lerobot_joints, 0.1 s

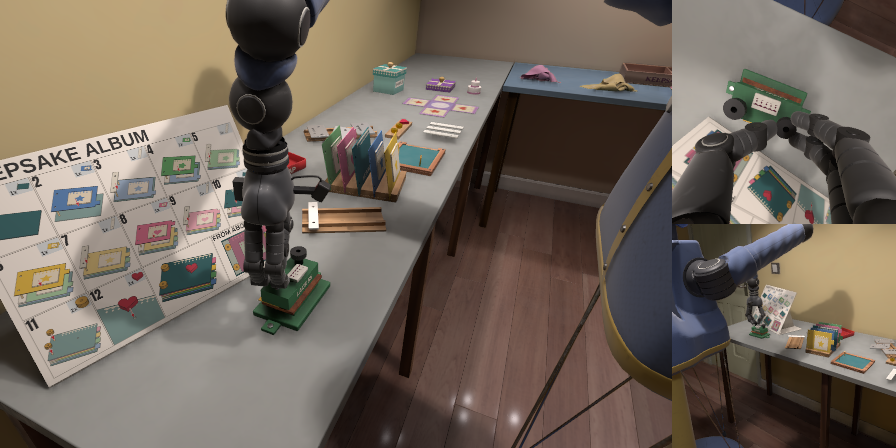R joints 111 6 -116 112 -61 11 86, 608 116 93, 0 0 -100, -30 95 0, 15, tips 0 -20 176, 15 18 177, -15 17 177. Torso joints 661. Base. Camera 303 552 509, 36 -77 -54, -90 -43 1
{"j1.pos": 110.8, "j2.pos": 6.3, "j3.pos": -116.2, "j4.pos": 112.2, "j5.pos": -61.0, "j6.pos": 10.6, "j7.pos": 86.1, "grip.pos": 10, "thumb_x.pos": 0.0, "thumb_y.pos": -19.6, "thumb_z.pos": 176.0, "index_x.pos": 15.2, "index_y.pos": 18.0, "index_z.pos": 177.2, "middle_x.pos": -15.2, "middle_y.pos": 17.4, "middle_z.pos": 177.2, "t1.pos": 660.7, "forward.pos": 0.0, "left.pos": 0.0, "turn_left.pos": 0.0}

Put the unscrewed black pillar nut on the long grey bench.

{"j1.pos": 112.6, "j2.pos": 5.4, "j3.pos": -118.2, "j4.pos": 112.2, "j5.pos": -58.4, "j6.pos": 11.5, "j7.pos": 61.7, "grip.pos": 0, "thumb_x.pos": 0.0, "thumb_y.pos": -7.5, "thumb_z.pos": 171.0, "index_x.pos": 15.2, "index_y.pos": 11.0, "index_z.pos": 174.3, "middle_x.pos": -15.2, "middle_y.pos": 9.5, "middle_z.pos": 174.2, "t1.pos": 660.6, "forward.pos": 0.0, "left.pos": 0.0, "turn_left.pos": 0.0}
